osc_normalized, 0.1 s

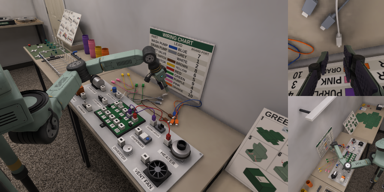R 890 3 932, 45 -15 -88, 31 95 0, 30. Base. Camera 215 -530 1450, 57 60 -57, 74 -67 3

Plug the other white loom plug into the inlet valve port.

[0.030, -0.020, -0.054, 0.000, -0.001, 0.024, 0.50, 0.000, 0.000, 0.000]
